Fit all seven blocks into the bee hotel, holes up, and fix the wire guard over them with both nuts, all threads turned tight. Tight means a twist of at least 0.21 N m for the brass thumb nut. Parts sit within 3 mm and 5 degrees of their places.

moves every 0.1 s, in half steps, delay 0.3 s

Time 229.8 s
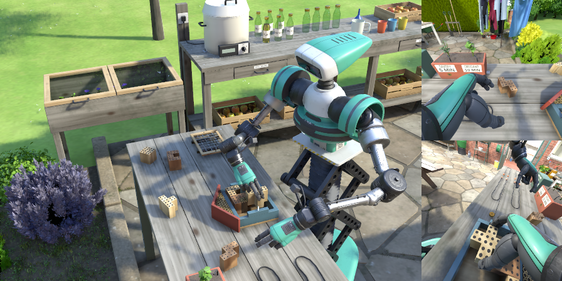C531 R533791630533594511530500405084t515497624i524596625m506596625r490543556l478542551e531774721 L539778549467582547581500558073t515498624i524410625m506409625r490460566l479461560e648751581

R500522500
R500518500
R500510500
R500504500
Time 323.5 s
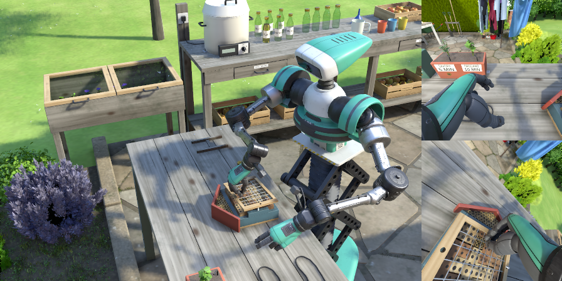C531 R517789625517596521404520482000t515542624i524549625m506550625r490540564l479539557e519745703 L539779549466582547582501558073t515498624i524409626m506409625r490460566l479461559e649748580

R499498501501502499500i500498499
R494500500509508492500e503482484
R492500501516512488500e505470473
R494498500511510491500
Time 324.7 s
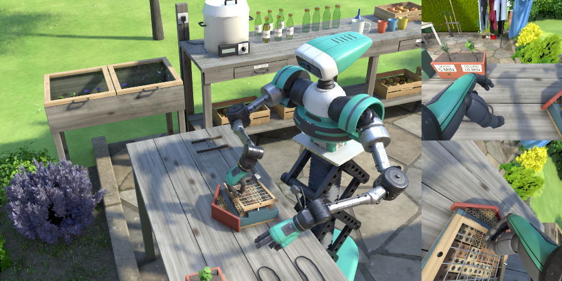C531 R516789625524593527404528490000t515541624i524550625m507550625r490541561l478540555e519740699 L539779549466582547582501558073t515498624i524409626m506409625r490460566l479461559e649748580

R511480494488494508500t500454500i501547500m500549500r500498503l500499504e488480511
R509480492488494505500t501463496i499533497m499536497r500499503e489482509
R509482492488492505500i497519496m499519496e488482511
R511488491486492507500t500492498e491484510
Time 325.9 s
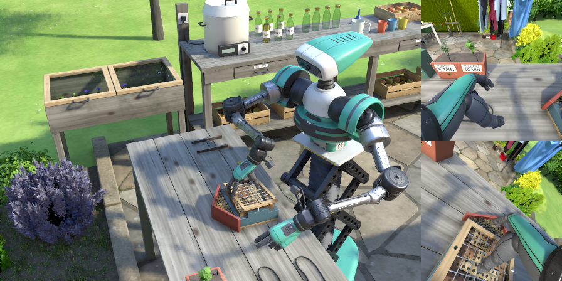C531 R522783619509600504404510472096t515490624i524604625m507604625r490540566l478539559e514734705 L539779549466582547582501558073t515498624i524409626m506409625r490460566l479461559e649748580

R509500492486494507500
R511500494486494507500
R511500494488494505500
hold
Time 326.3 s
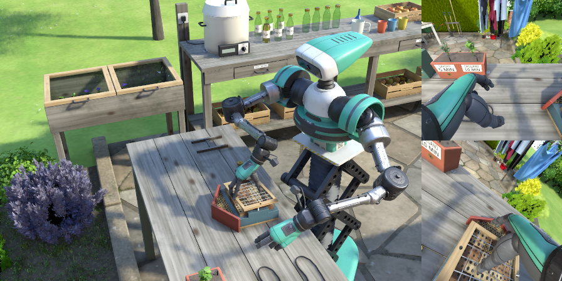C531 R524783617504600495406503467096t515490624i524604625m507604625r490540566l478539559e514735707 L539779549466582547582501558073t515498624i524409626m506409625r490460566l479461559e649748580

R501500499499498501500
hold
hold
R501506501
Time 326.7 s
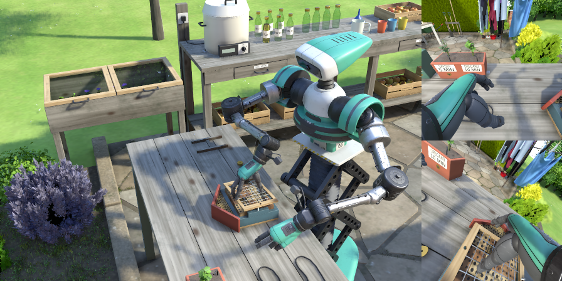C531 R525783616502600490407498464096t515490624i524604625m507604625r490540566l478539559e513736708 L539779549466582547582501558073t515498624i524409626m506409625r490460566l479461559e649748580

R503512500
R503516500
R501516499
R501520499
R501524499
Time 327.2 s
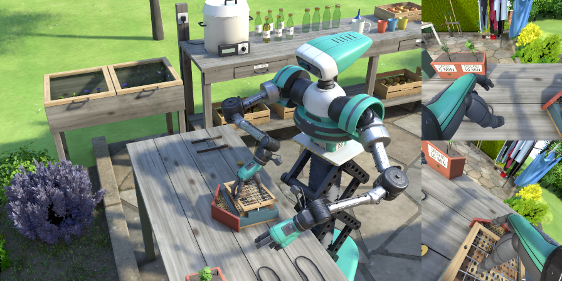C531 R525785616502600490407499464096t515490624i524604625m507604625r490540566l478539559e514737708 L539779549466582547582501558073t515498624i524409626m506409625r490460566l479461559e649748580

R501524499
R500520497
hold
R500502500
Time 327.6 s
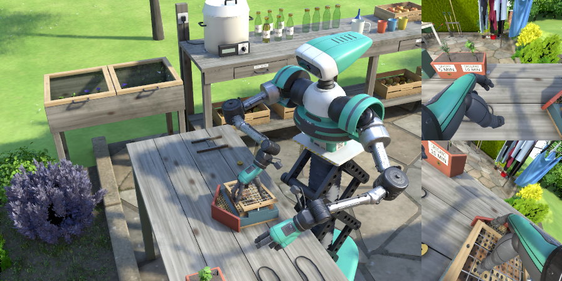C531 R525790616502600491407499464096t515490624i524604625m507604625r490540566l478539559e514739708 L539779549466582547582501558073t515498624i524409626m506409625r490460566l479461559e649748580

hold
hold
Rt500505501i499498500m500497500
Rt500507501i499495500m500495500
Ri500495500m500495500
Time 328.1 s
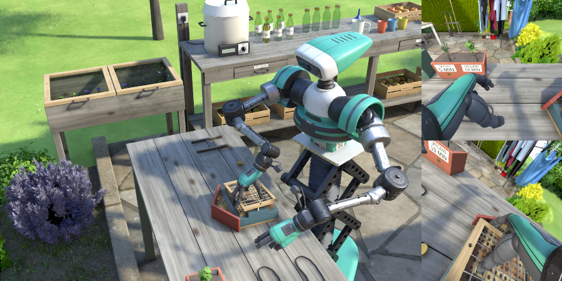C531 R525791616502600490407498464096t515490624i524604625m507604625r490540566l478539559e514740708 L539779549466582547582501558073t515498624i524409626m506409625r490460566l479461559e649748580

Rt500504500i500495500m500495500
Rt500499500i500499500m500495500
Rt500502500i500499500m500499500
Rt500508502i500497501m500499501r500500499
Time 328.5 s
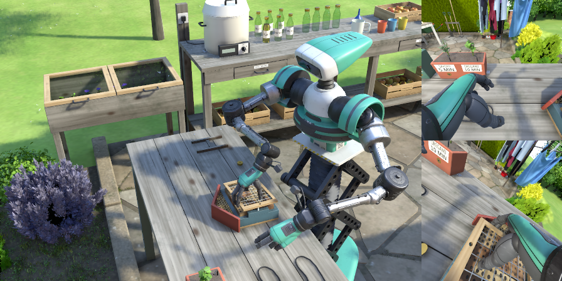C531 R525792616502600490407499464088t515495624i524598625m507598625r490540566l478539559e514740708 L539779549466582547582501558073t515498624i524409626m506409625r490460566l479461559e649748580

Rt500513502i500494501m499497500r500500497l501500497
Rm499495500
Rr500500497
Rm500495500r500500497l501501498
Rl501501498
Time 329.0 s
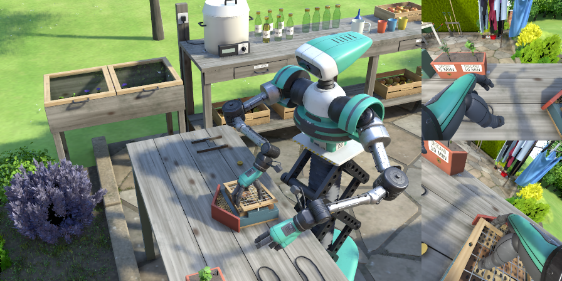C531 R525791616502600490407499464087t515496625i524598625m506598625r490540564l479539558e514740708 L539779549466582547582501558073t515498624i524409626m506409625r490460566l479461559e649748580

Rr500500497l500500498
Rl500500498
R499500499r500501497l500500498
R496500499499502499500
R496498499l500501498
R496498499499504499500r499501498
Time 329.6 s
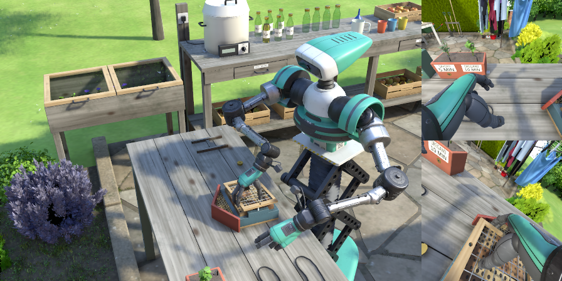C531 R525791616502600490407499464087t515496625i524598625m506598625r490540559l479540553e514740708 L539779549466582547582501558073t515498624i524409626m506409625r490460566l479461559e649748580

R494498498
R496500499500504500500e500492494
R497500500r500502499l500501500
hold
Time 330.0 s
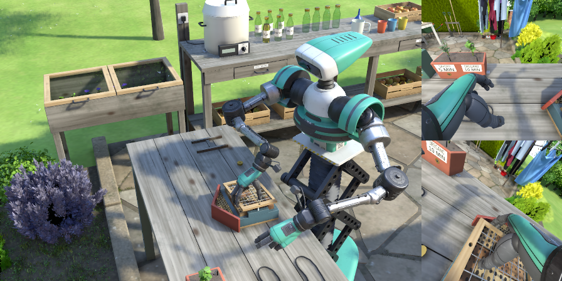C531 R524791615503599489406499466087t515496625i524598625m506598625r490541557l479541551e514740708 L539779549466582547582501558073t515498624i524409626m506409625r490460566l479461559e649748580

hold
R500498500
hold
R500496500
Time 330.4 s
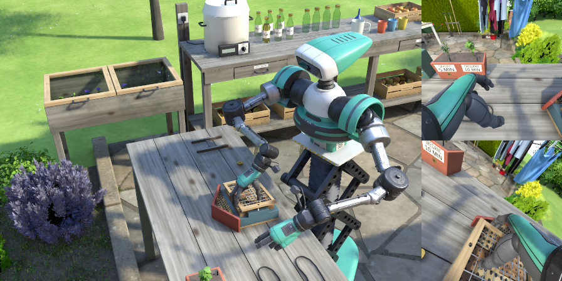C531 R524791615503599490405499467087t515496625i524598625m506598625r490543556l478542551e514739707 L539779549466582547582501558073t515498624i524409626m506409625r490460566l479461559e649748580

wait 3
R500500500
R499500499500502497500
R500502500501502499500
R501504499503500500500
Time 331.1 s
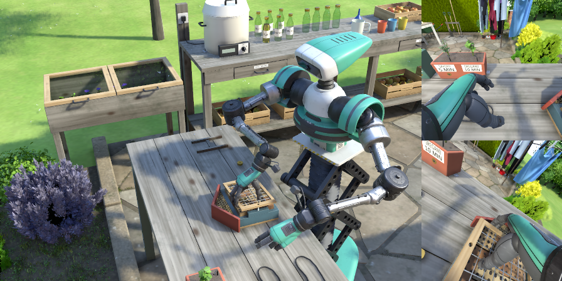C531 R524791615503599490405499467087t515496625i524598625m506598625r490543556l478542551e514739707 L539779549466582547582501558073t515498624i524409626m506409625r490460566l479461559e649748580

R501506499504500501500
R501506499504500501500
R500504500503500503500
R500500500
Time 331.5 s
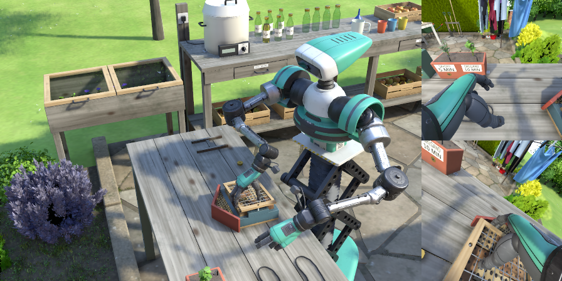C531 R524792615503600491405500468087t515496625i524597625m506598625r490543556l478542551e515739706 L539779549466582547582501558073t515498624i524409626m506409625r490460566l479461559e649748580

hold
hold
R503502500503500500500
R503506500506500500500
R501506499
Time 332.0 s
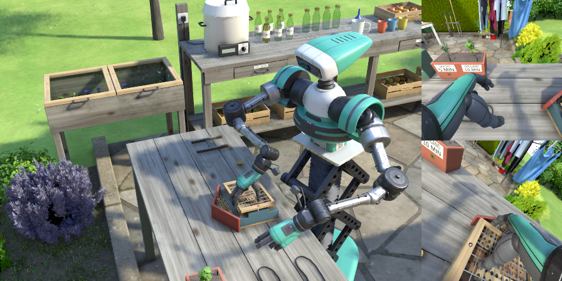C531 R524793615502600493405500468087t515496625i524598625m506598625r490543556l478542551e515739705 L539779549466582547582501558073t515498624i524409626m506409625r490460566l479461559e649748580

R500506500504500501500
R500504500
Rt502510501i499494501
hold
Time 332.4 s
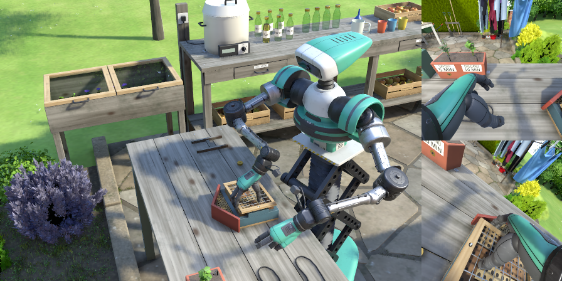C531 R524794614502600495405501468086t515496625i524597625m506598625r490543556l478542551e516740704 L539779549466582547582501558073t515498624i524409626m506409625r490460566l479461559e649748580

hold
Rt500505501i500497501m500498500
Rt499500500i501500500m500501500
Rt500499500i500501500
Rt500498500i500502500m500502500
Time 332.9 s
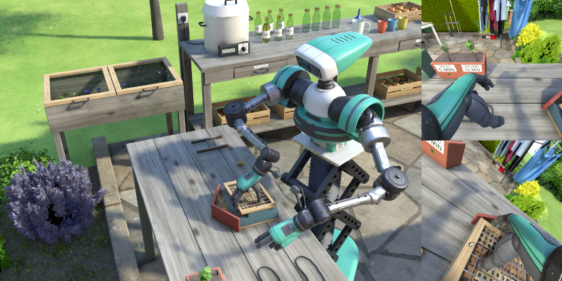C531 R524794614502600496405500468087t515496624i523598625m506598625r490543556l478542551e516740704 L539779549466582547582501558073t515498624i524409626m506409625r490460566l479461559e649748580

Rt500497500i500503500m500503500
Rt500496499i500504500m500505500r500498504l501498502
Rt500497499i500504499l500499503
Ri500502500r500498506l501498506
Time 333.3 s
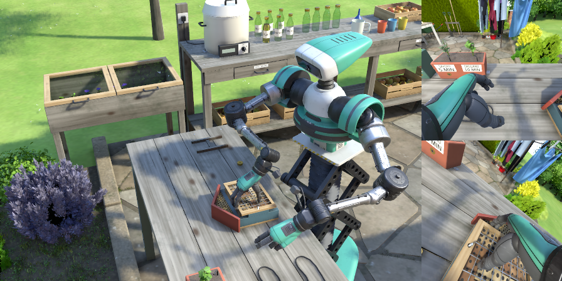C531 R524794614502600496405501468091t515494624i524600625m506600625r490543556l478542551e516740704 L539779549466582547582501558073t515498624i524409626m506409625r490460566l479461559e649748580

Rl500499504
Rt500499500r500500504l500500503
Rr500500502l500500502
Rr500500502
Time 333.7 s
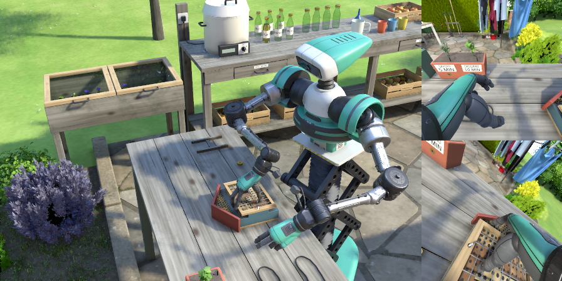C531 R524794614502600496405501468096t515491624i524603625m506604625r490541562l479539557e516740704 L539779549466582547582501558073t515498624i524409626m506409625r490460566l479461559e649748580

Rr500500502
Rl501500501
R500494500
R500486500
R500472500
R501458501r500499500
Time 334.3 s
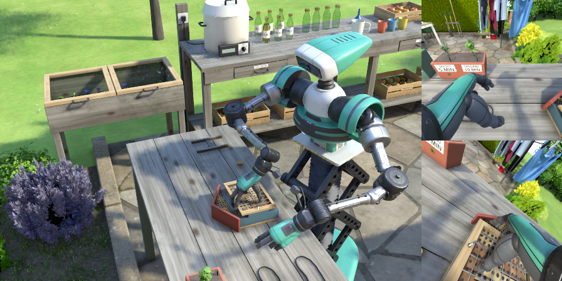C531 R524794614502600496405501468096t515490624i524604625m506604625r490541566l479539559e516739704 L539779549466582547582501558073t515498624i524409626m506409625r490460566l479461559e649748580

R501460501
R500478500
hold
hold
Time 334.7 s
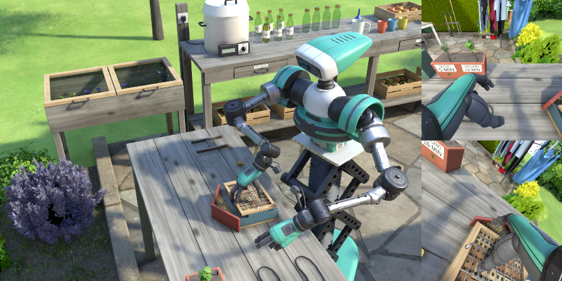C531 R524787615502600496405500468096t515490624i524604625m506604625r490540566l479539559e516737704 L539779549466582547582501558073t515498624i524409626m506409625r490460566l479461559e649748580

hold
R492498512497498500500 L504504511497498497500t500495500i500505500m500505500
R482496527494496498500 L509512526491498495500t500489500i500511500m500511500
R461492553486492495500e463498587 L516526554484494488500t500488500i500511500m500512500
R444490579478488491500e457498630 L520536577476492482500t500489500i500510500m500506500
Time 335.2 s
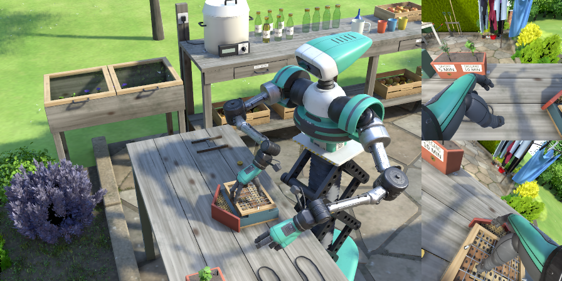C531 R524786614502600496405500468096t515490624i524604625m506604625r490540566l479539559e515737705 L539779549466582547581501558073t515497624i524410626m506410625r490460566l479461559e650748580

R434488593474486487500e465498661 L526544595473492476500t500497500i500505500m500505500
R432488598474486487500e482498668 L526548598472492475500t499498500i500503500
R432488595474486487500e501492669 L527550596472490475500t500499500i500502500
R431490594475484486500e519486660 L527552593473490473500t500489498i500507499m500505498r500499498l500500499
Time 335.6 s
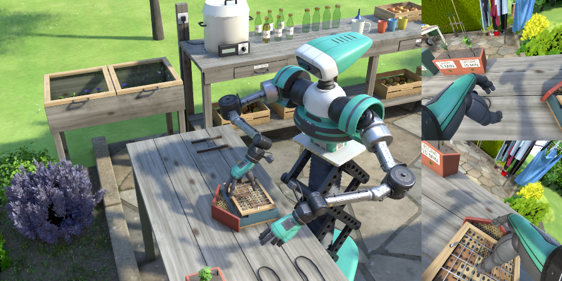C531 R515785626506599485408500462096t515490624i524604625m506604625r490540566l479539559e508737729 L543786561473590533579501562047t516484625i524423626m506421626r490460566l479461559e658745580

R431490594474484485500e533476650 L527550590473490473500t500499500i500501500m500501500r500499500l500501500
R431490594474486485500 L524548585474490475500t500501500i500498500r500500501
R432490592476486484500 L517534563482492481500m500498501l500500501
R436488588478486486500 L509520538489496488500
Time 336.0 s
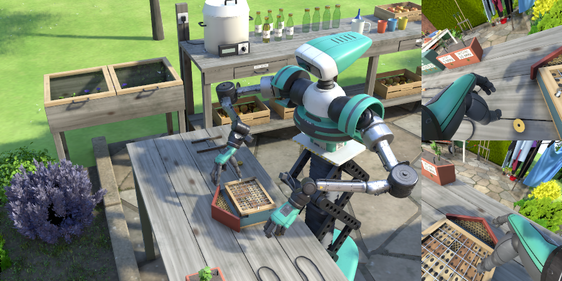C531 R502782645518593468412500452096t515490624i524604625m506604625r490540566l479539559e510734761 L549797579489599512574500568036t515478624i524428625m506427624r490460565l479461559e657749581

R452492564482490490500 L505510515
R470494537488494492500
R488496513
hold
